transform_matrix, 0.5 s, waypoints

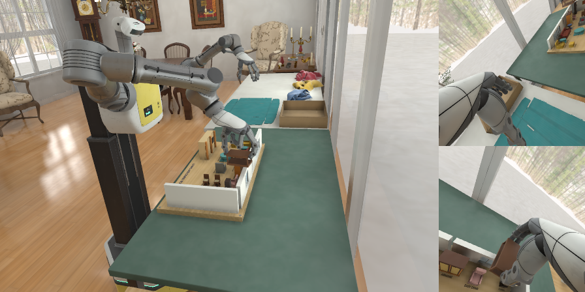R 597 -327 176, 2 0 -100, 98 -17 2, 70, tips 12 8 134, 26 94 135, 7 94 135, -11 46 60. L 473 540 236, 0 0 -100, -87 50 0, 104, tips 9 10 133, 25 -112 135, 6 -113 135, -11 -113 131. Base. Camera 786 -1186 596, -26 87 -41, 97 25 -8
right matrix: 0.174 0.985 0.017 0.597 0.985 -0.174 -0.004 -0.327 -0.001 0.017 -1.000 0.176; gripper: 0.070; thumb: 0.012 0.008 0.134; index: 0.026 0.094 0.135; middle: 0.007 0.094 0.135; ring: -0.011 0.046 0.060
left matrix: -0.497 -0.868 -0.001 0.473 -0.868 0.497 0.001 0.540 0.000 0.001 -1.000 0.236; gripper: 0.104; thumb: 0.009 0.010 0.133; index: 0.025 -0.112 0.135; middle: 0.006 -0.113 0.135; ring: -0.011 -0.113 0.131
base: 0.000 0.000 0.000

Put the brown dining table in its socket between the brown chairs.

right matrix: 0.033 0.999 0.007 0.500 0.999 -0.033 -0.006 -0.339 -0.006 0.007 -1.000 0.110; gripper: 0.055; thumb: 0.014 0.038 0.130; index: 0.025 0.079 0.134; middle: 0.006 0.078 0.133
left matrix: -0.497 -0.868 0.000 0.473 -0.868 0.497 0.002 0.540 -0.001 0.001 -1.000 0.236
